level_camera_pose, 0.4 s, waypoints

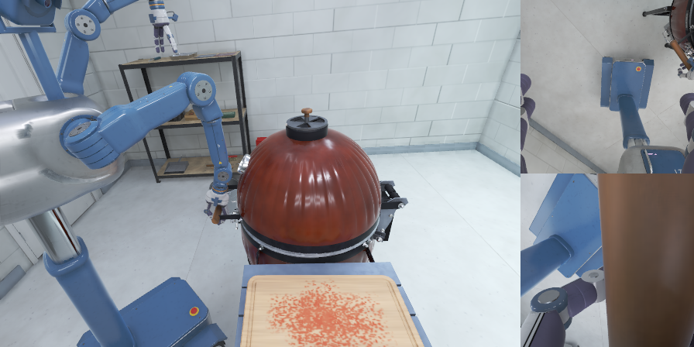R -254 696 850, -32 95 -2, 95 32 -4, 7, tips 0 3 143, 12 27 145, -12 27 146. L -414 62 1252, 0 100 0, 68 0 -74, 126, tips 0 75 145, 12 -74 147, -12 -74 147. Camera 1522, -4 50 87, 100 8 0
R437674462468595498595532496007t500500500i500500500m500500500 L396516563500600500568500426126t500500500i500500500m500500500

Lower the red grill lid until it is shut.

R436674462469595498595531496074t500453503i500521501m500522501
